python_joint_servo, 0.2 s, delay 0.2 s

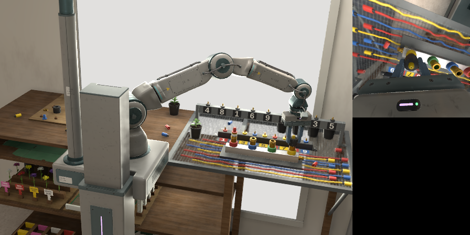R joints 51 64 -22 51 21 68 88, 398 -601 111, -1 0 -100, -39 92 0, 36. Torso joints 596. Base. Camera -1418 -563 962, 89 23 -40, 26 -96 3
arm.servo_j([0.896, 1.115, -0.390, 0.895, 0.366, 1.192, 1.528])
arm.gripper.move(0.036)
torso.move(0.596)
base.move(0.000, 0.000, 0.000)

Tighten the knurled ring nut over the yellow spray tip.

arm.servo_j([0.884, 1.120, -0.412, 0.892, 0.385, 1.197, 1.642])
arm.gripper.move(0.026)
